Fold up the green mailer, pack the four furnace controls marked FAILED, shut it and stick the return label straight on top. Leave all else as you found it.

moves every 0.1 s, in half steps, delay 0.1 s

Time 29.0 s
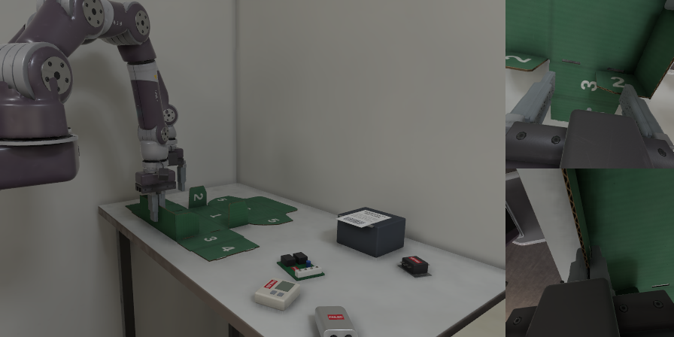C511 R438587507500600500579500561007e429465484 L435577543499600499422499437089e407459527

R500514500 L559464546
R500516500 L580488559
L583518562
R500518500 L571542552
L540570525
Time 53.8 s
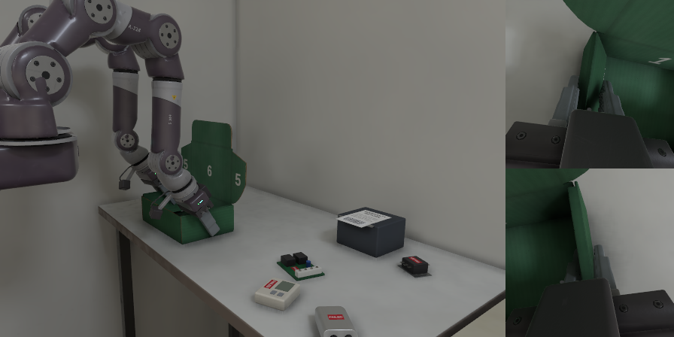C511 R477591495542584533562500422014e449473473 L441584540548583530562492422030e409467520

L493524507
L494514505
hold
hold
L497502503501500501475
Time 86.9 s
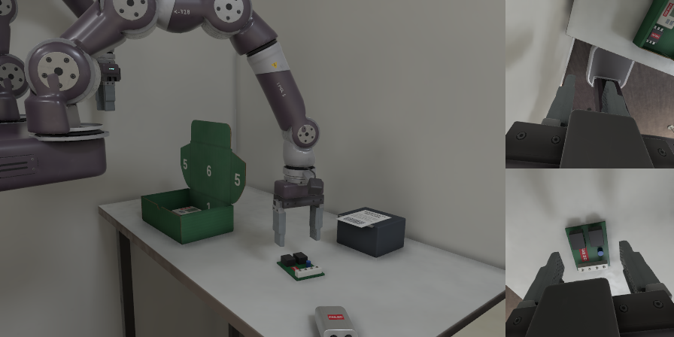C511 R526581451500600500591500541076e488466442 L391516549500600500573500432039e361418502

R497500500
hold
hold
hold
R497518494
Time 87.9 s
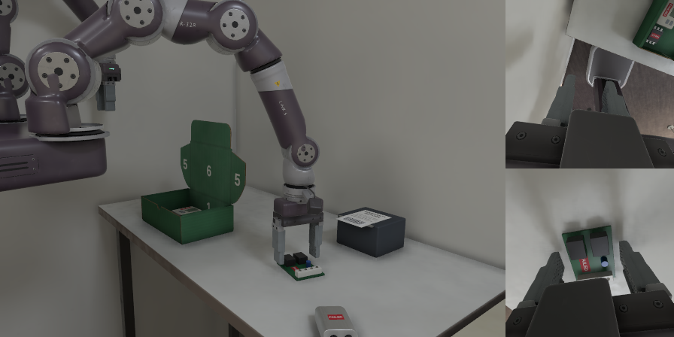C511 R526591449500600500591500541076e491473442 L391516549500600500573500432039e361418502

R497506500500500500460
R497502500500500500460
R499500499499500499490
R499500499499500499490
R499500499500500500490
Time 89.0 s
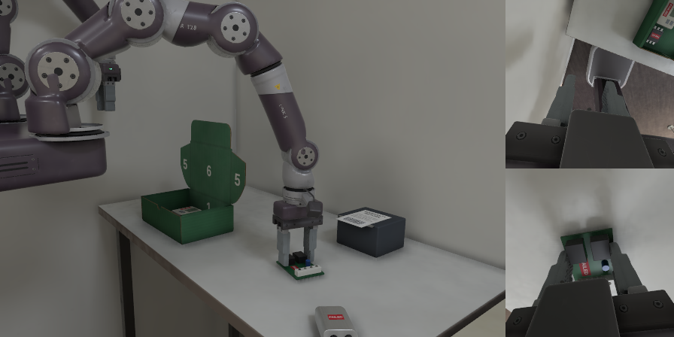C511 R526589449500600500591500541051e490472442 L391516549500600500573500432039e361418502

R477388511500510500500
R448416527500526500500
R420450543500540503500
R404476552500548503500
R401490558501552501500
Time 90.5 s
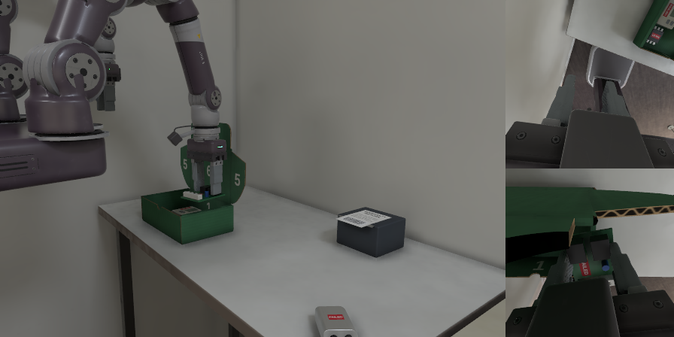C511 R472565496501600499573499432051e452446470 L391516549500600500573500432039e361418502

R475526529503518500500
hold
hold
R499498496501500501500
hold
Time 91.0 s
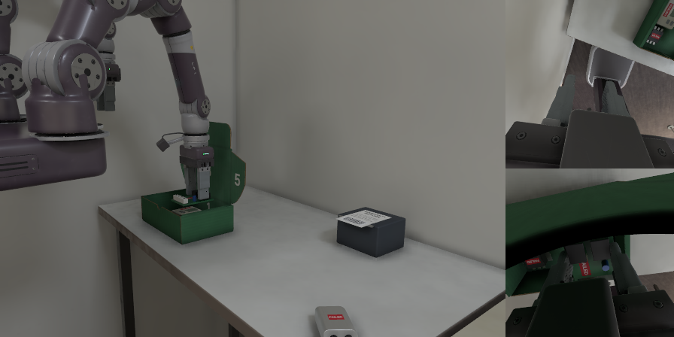C511 R466570504500600500562500422051e449451476 L391516549500600500573500432039e361418502

hold
hold
hold
R499496499
hold
hold
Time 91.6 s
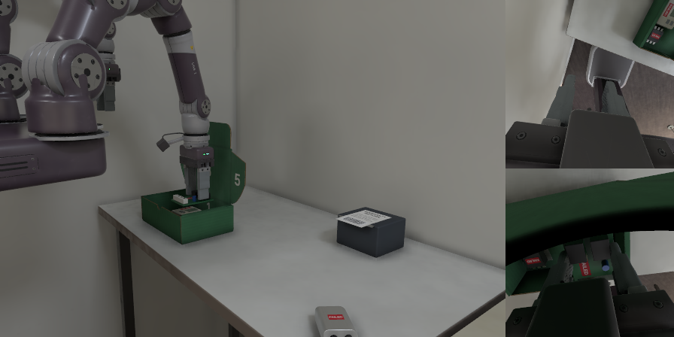C511 R465570504500600500562500422051e449451476 L391516549500600500573500432039e361418502

hold
R496518498
R493542498
R497562497
R504568499
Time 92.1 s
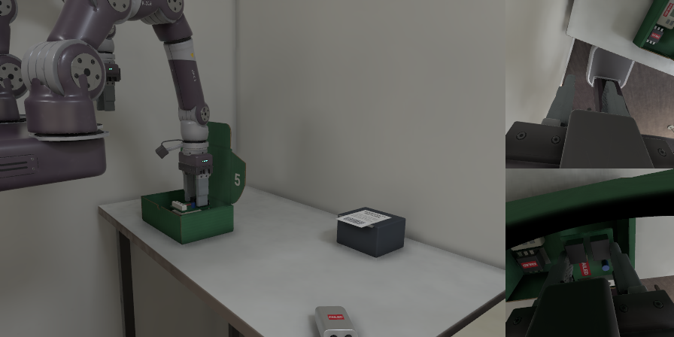C511 R465576504500600500563500422051e450454478 L391516549500600500573500432039e361418502

R504562496
R504550496
R503534497
R499520499501500499510
R499508499501500499508
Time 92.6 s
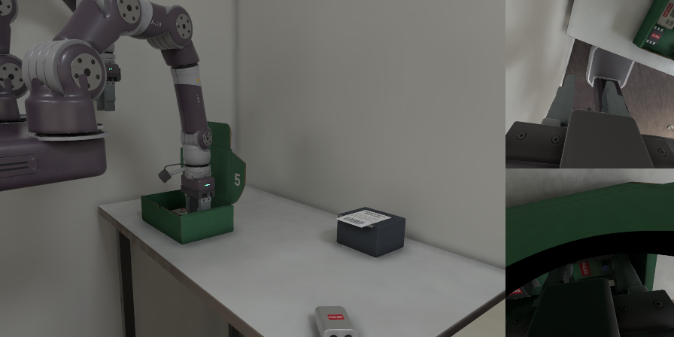C511 R466590503500600500562500422051e453467483 L391516549500600500573500432039e361418502

R499504499
hold
hold
hold
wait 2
R500446497
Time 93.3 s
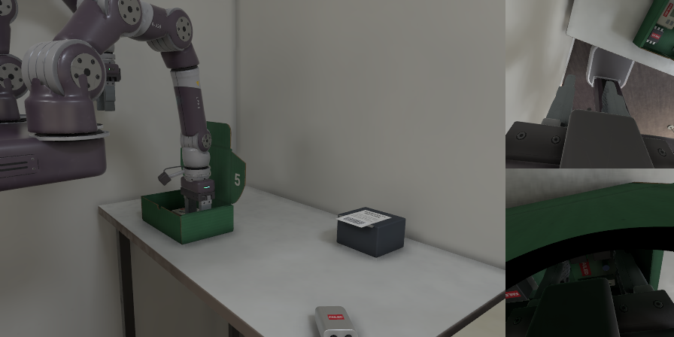C511 R466591503500600500562500422059e453468483 L391516549500600500573500432039e361418502

R500394497
R505376490500498500500
R513392476499494501503
R536434442499486501500
R558476410497480500500
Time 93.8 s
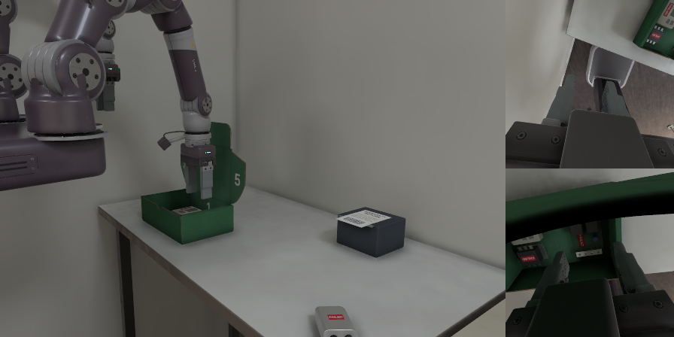C511 R468567500500600501565501424062e450449474 L391516549500600500573500432039e361418502

R570496393497476500500
R570498390500474500500
R568498389499474499500
R567498390499474499504
R567500390499474499500
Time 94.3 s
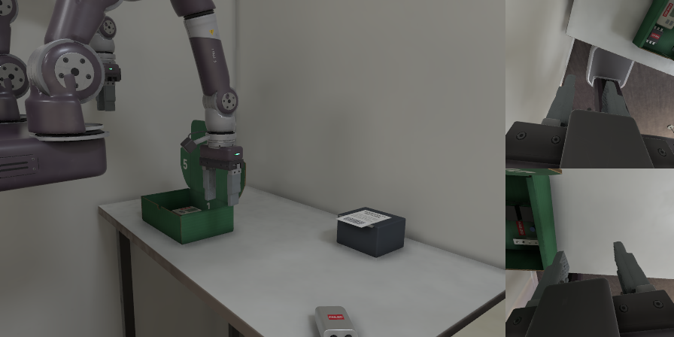C511 R486565472500600501581501441064e462444457 L391516549500600500573500432039e361418502

R568500389499476499500
R568498389497476497500
R568498392497474497504
R568498392496474498500
R568498389497474500500
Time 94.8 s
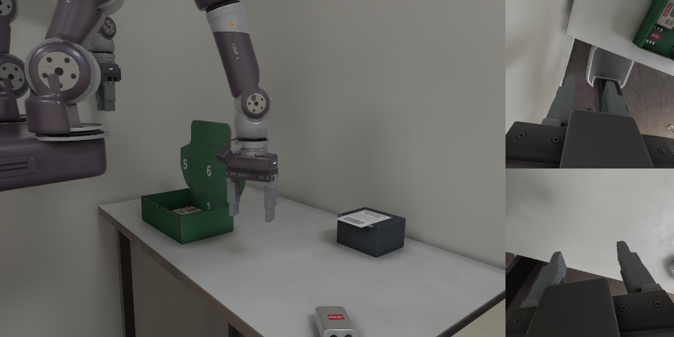C511 R503566443500600501592501461070e473445438 L391516549500600500573500432039e361418502

R568500389499476499500
R567500390499476499503
R567498390497474497500
R567498390497474497500
R568498392499476499500
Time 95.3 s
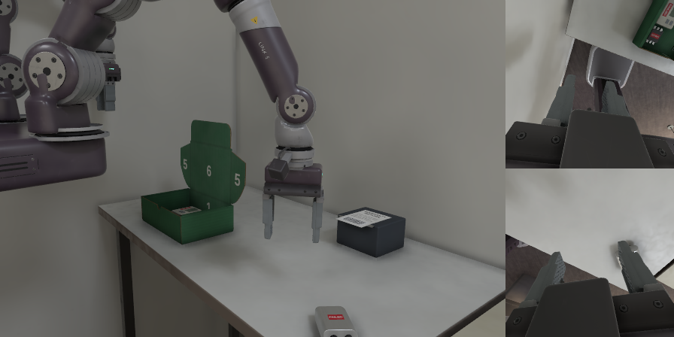C511 R522566414500600501599501484073e481451420 L391516548500600500573500432039e361418502

R567502393499476499503
R556518408497478497500
R543538429497484497500
R522562460
R508574485499496499500
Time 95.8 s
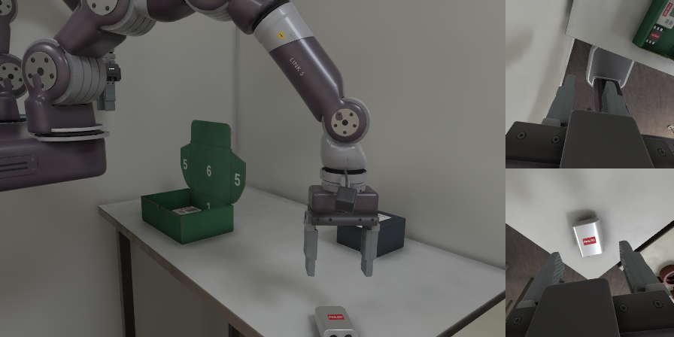C511 R536572391500600501600500502076e489463406 L391516548500600500573500432039e361418502

R499552499
R497518500
hold
hold
hold
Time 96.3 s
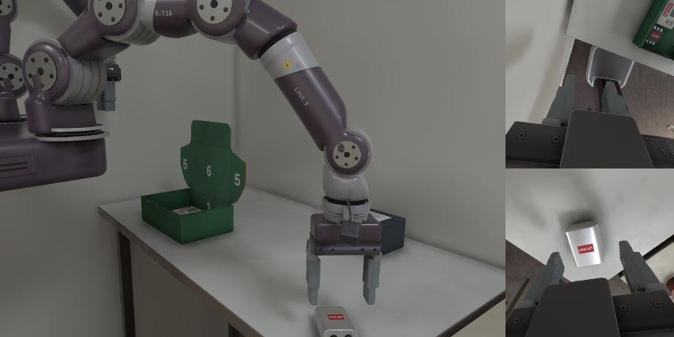C511 R536581390500600501600500503076e491472404 L391516549500600500573500432039e361418502

hold
hold
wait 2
R492518497
R487538493500498500500
R489542491499496499500
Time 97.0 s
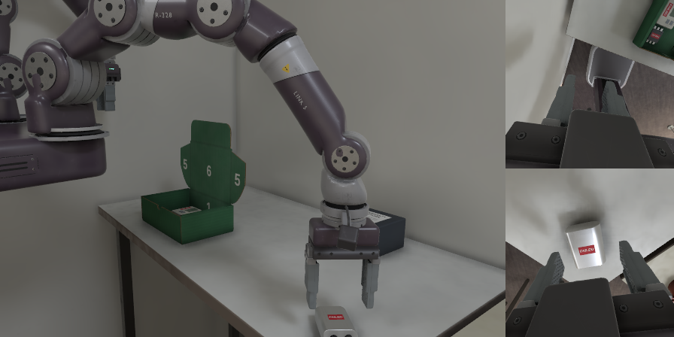C511 R535584390500600501600500503076e492473404 L391516549500600500573500432039e361418502

R493536496
R496526498
R496516501500500500460
R499506501500500500460
R499502501500500500460
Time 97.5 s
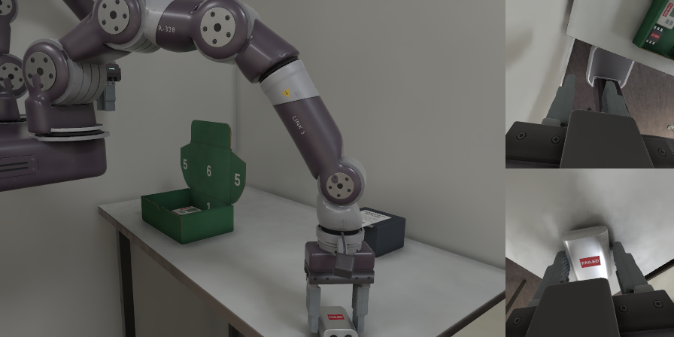C511 R534592389500600500600500505051e493480403 L391516548500600500573500432039e361418502

R497500500500500500490
R497500500500500500490
R497500500500500500490
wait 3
R497448500
R497396503
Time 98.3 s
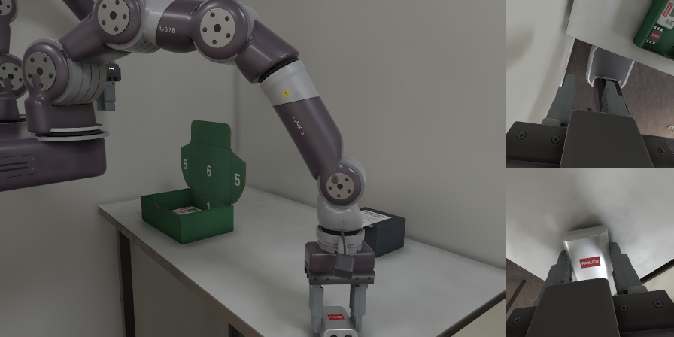C511 R534591389500600500600500505051e493480403 L391516548500600500573500432039e361418502

R490372512500504500500
R476382530501508501500
R456420561501514501500
R437460587501518501500
R426484603501522501500
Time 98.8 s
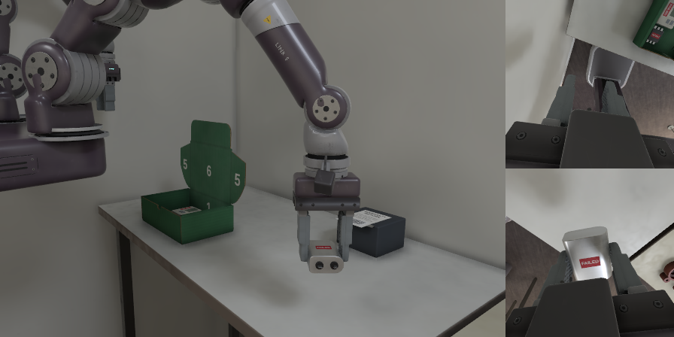C511 R528565398501600500600499497051e485457408 L391516548500600500573501432039e361418502

R423492605501524501500
R423496605501524501500
R422498604501522501500
R422498604501522501500
R423496605501524501500
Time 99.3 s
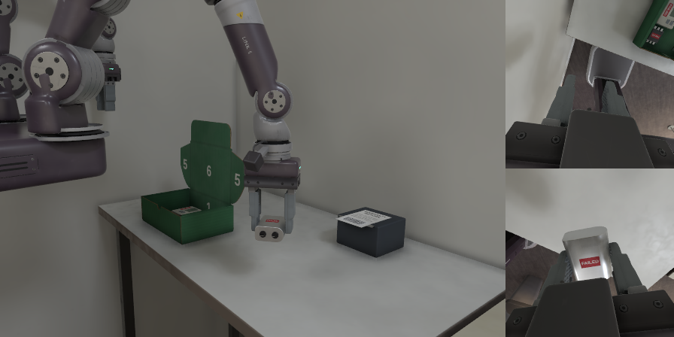C511 R507564429501600499597499474051e475445428 L391516549500600500573501432039e361418502

R425496604501524501500
R425498604501524501500
R422498604503524500500
R422496604503522500500
R422498604503522503500
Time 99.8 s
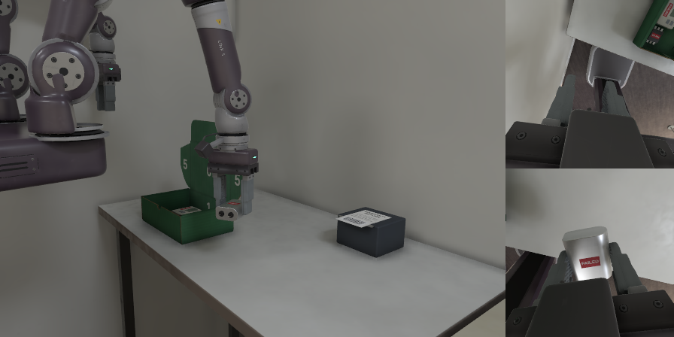C511 R490564454501600499590499455051e467442443 L391516549500600500573501432039e361418502

R425498604503524503500
R425498604501524501500
R423498602503524500500
R423498605504524502500
R423498605503522503500
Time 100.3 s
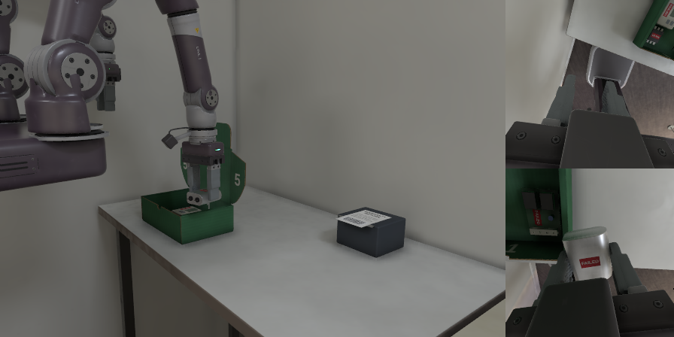C511 R471564482501600499578498437051e454442461 L391516549500600500573501432039e361418502

R425498604501522501500
R426502600503524500500
R437518584504520502500
R451534562503514503500
R472524535
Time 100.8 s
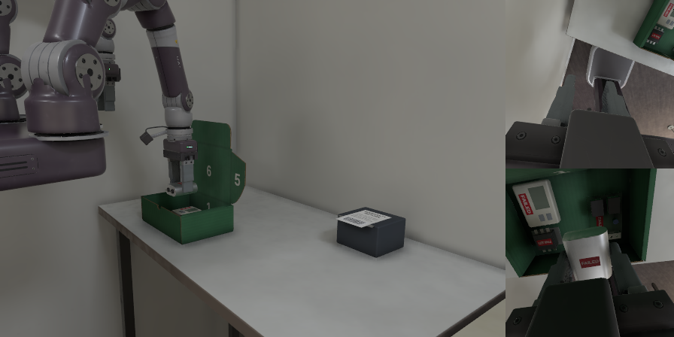C511 R454567508501600499564499423051e441448476 L391516549500600500573500432039e361418502

R490508512
hold
hold
hold
hold
R501498499
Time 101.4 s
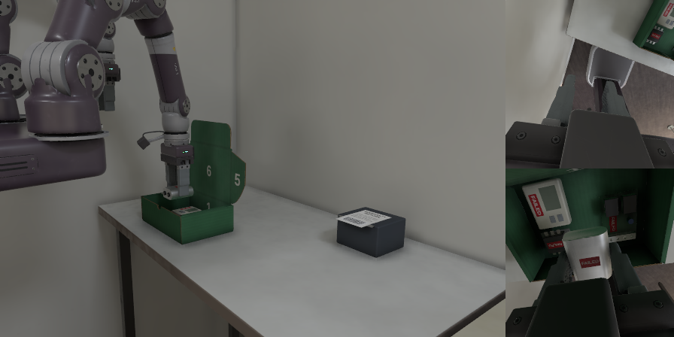C511 R451570511500600500563500422051e440451480 L391516549500600500573500432039e361418502

hold
hold
hold
R501518499
R503542500500502500500
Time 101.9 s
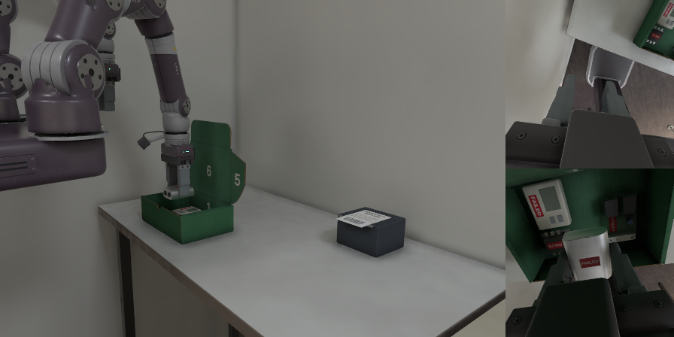C511 R452570511500600500563500422051e440451480 L391516549500600500573500432039e361418502

R501562499
R499568499501500499500
R497562497
R496550496
R497532494
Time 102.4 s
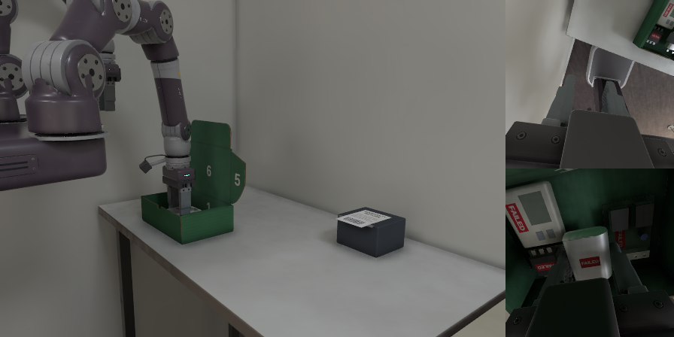C511 R452587511500600499562500422051e442464486 L391516549500600500573500432039e361418502

R500520497500500500510
R500510497500500500508
R499504499
hold
hold
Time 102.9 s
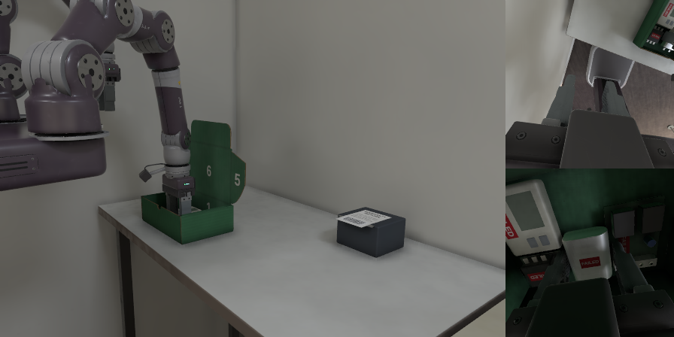C511 R452591511500600500563500422059e442469488 L391516549500600500573500432039e361418502

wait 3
R500448497
R501398499500500500495
R504378499501500499500
R508380500503500497485
R518382502504500493500
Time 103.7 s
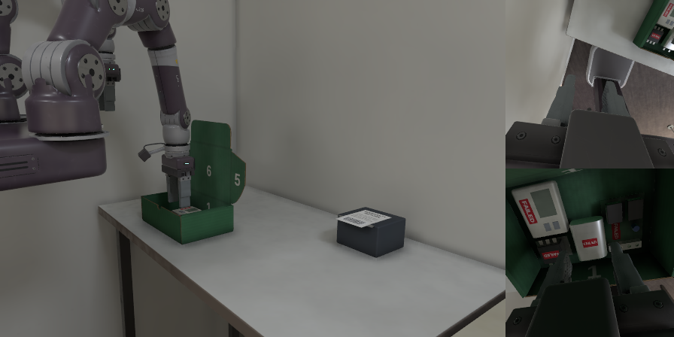C511 R452574511501600501563500422054e440454482 L391516549500600500573500432039e361418502

R528382506507500490485
R531382507509500489500
R529380508509500489486
R529380508507500487500
R532382508507500487490
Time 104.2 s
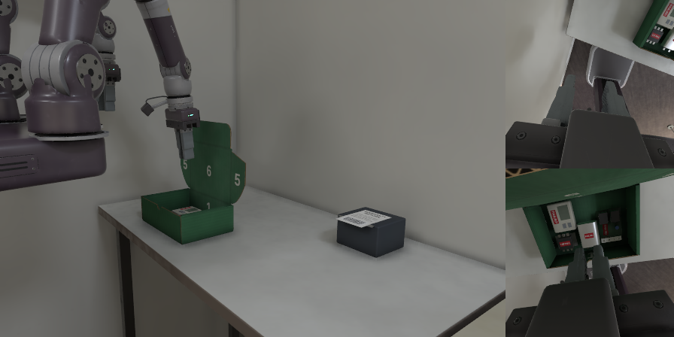C511 R459543513509599508563501422010e436434465 L391516549500600500573500432039e361418502

R543392520507500490500
R556408533506500492500
R562446543
R559480546
R537496528
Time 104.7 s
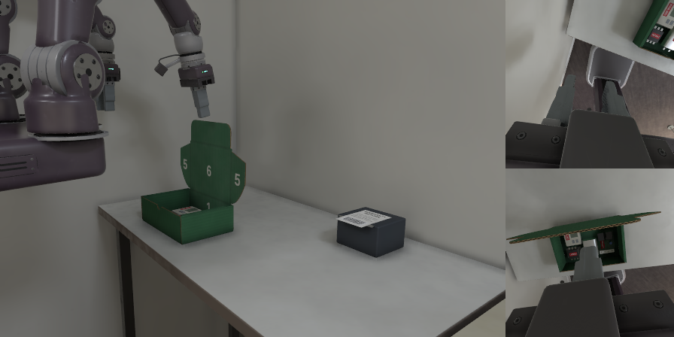C511 R471518520517598514563500422000e436427458 L391516549500600500573500432039e361418502

R514498509
hold
hold
hold
hold
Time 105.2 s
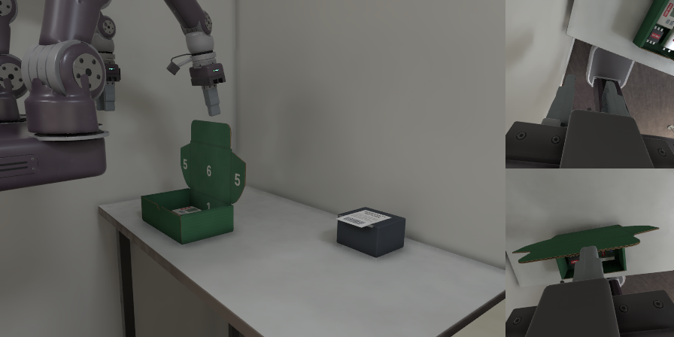C511 R476518523517598514563500422000e439429461 L391516549500600500573500432039e361418502

R501514499
R499526496
R492524488
R484514483501500499500
R478508480
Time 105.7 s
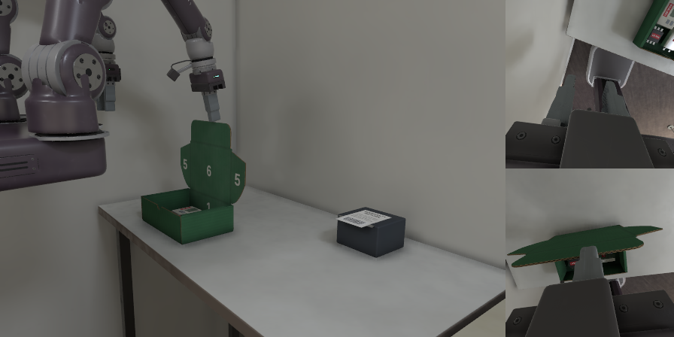C511 R476522523517598514563500422000e439430462 L391516549500600500573500432039e361418502

R475506477
R472508477
R472512477
R472520477
R472528474
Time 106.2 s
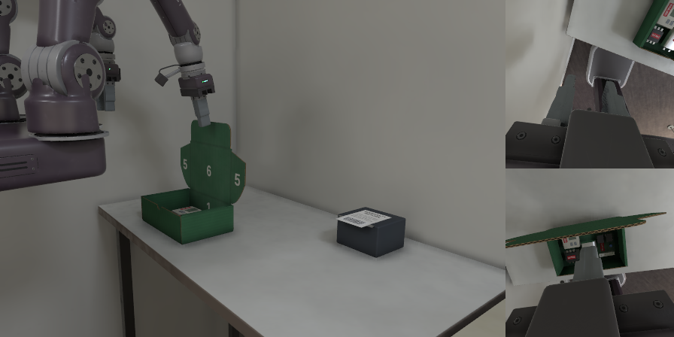C511 R469525517518597514563500422000e436428458 L391516549500600500573500432039e361418502

R474538475
R478548480
R486554488
R497556497
R508552506
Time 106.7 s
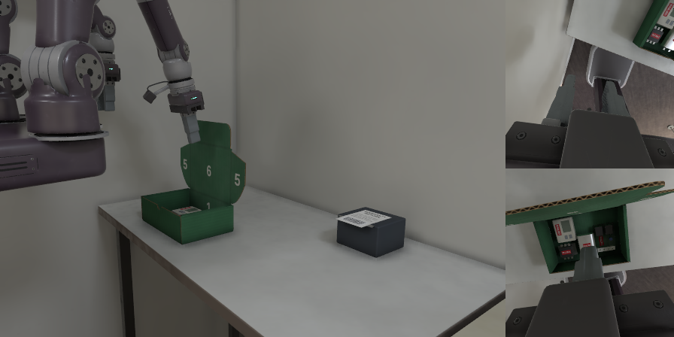C511 R463536513518597514563500422000e435431460 L391516549500600500573500432039e361418502

R514546509
R511528506
hold
hold
hold
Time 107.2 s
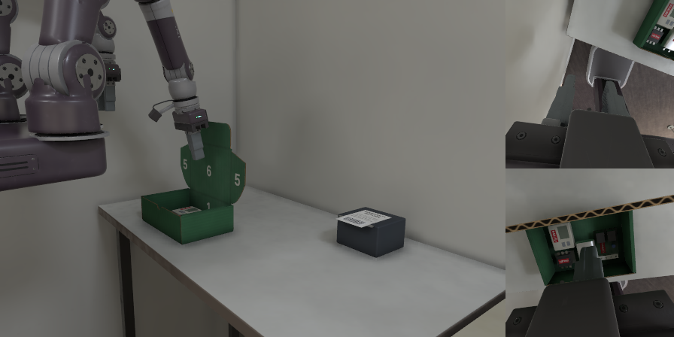C511 R466546514518597514563500422000e438436466 L391516549500600500573500432039e361418502

hold
hold
R485462487 L522518512497500497504
R472424474500500500510 L545538524496500496506
R481406465500502503507 L553546530493500496500
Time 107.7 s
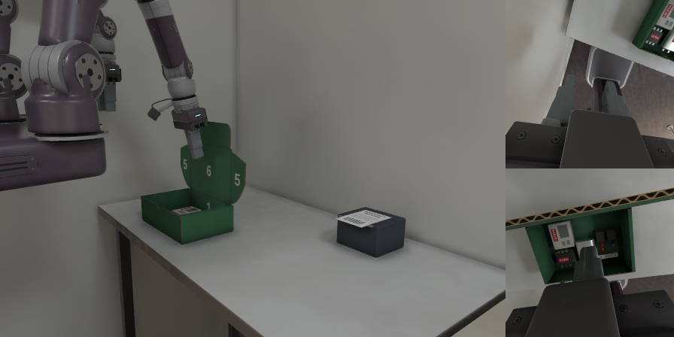C511 R465543513518597514563500422000e437434464 L393518550500600499573499432040e362419504

R503412462500502506503 L553546530495500494500
R540448449501502513500 L554546528495500494500
R573488434501502518517 L554546528495500494504
R588508428499504520500 L556546530496500493500
R590512426499504520510 L556544530496500493500
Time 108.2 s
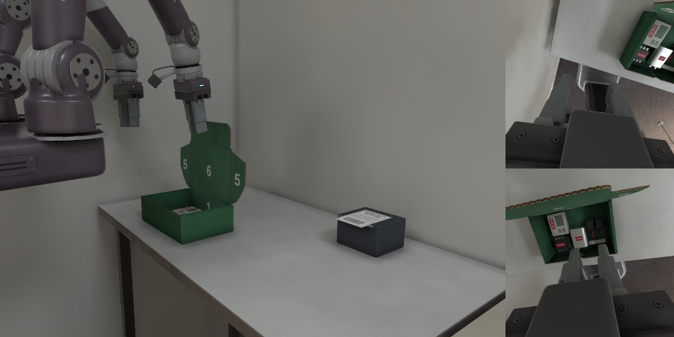C511 R470527501510598515561506421025e436425449 L407530558504600493573492432049e375427520

R588512428499502520500 L554544531495500494500
R588512428499502520511 L551544531493500493504
R587524435500504517500 L553546530495500491500
R584540446500506514507 L553546530496500493500
R570568470498510510500 L554544528496500493500
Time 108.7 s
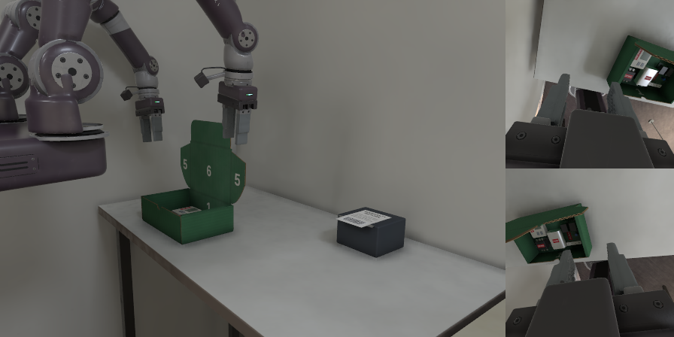C511 R493531483492598516557518420045e454430445 L422543567510599487572484433053e385440533

R554588496497510506500 L553540524496500493500
R526578516499508501500 L541526508
R504552524500506500500 L524512491499500499503
R492524515 L509500486
R493506504500502497503
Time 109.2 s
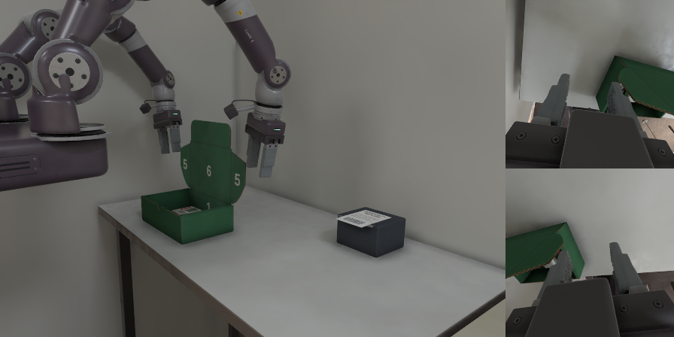C511 R505550483486598516550521416052e470444451 L434551570512598483572480433056e393451538

L499498499
hold
hold
hold
R499498499
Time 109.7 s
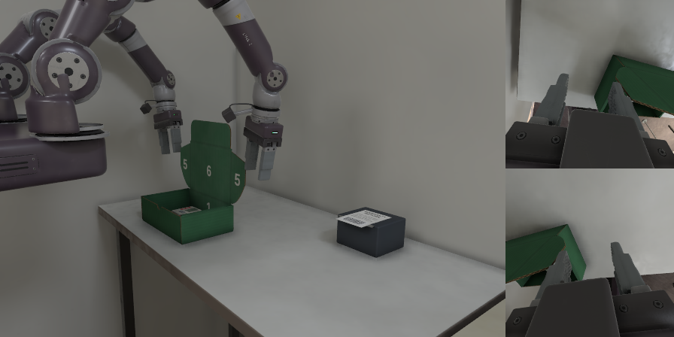C511 R505551483487598516549520415055e470444451 L434551570513598484572479433056e393451538

hold
hold
hold
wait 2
L500498500
hold
